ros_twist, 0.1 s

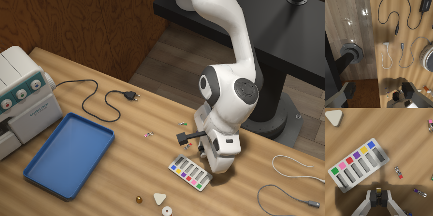R 689 83 42, 28 -26 -93, -66 -75 1, 8. L 520 399 230, 2 -2 -100, 100 6 2, 80. Camera 1202 385 1141, -43 -37 -83, -58 82 -6

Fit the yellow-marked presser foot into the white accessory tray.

right_twist: {linear: {x: 0.069, y: -0.032, z: 0.012}, angular: {x: -0.02, y: 0.01, z: 0.68}}
right_gripper: {position: 0.005}
left_twist: {linear: {x: 0.000, y: 0.000, z: 0.000}, angular: {x: 0.00, y: 0.00, z: 0.00}}
left_gripper: {position: 0.080}
